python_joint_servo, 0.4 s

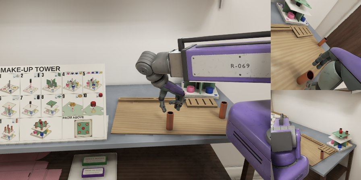R joints -48 80 27 -30 -102 126, 421 269 106, 0 0 -100, 21 -98 0, 41, tips 15 20 122, 24 75 123, 6 75 123, -9 31 79, -18 32 70. Torso joints 695. Base. Camera -376 524 538, 91 -13 -39, -14 -99 -1
arm.servo_j([-0.841, 1.397, 0.027, -0.520, -1.781, 2.192])
arm.gripper.move(0.041)
arm.move_thumb(0.015, 0.020, 0.122)
arm.move_index(0.024, 0.075, 0.123)
arm.move_middle(0.006, 0.075, 0.123)
arm.move_ring(-0.009, 0.031, 0.079)
arm.move_little(-0.018, 0.032, 0.070)
torso.move(0.695)
base.move(0.000, 0.000, 0.000)

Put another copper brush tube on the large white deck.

arm.servo_j([-0.841, 1.349, 0.032, -0.516, -1.739, 2.217])
arm.gripper.move(0.037)
arm.move_thumb(0.015, 0.024, 0.122)
arm.move_index(0.024, 0.073, 0.123)
arm.move_middle(0.006, 0.073, 0.123)
arm.move_ring(-0.009, 0.031, 0.078)
arm.move_little(-0.018, 0.032, 0.071)
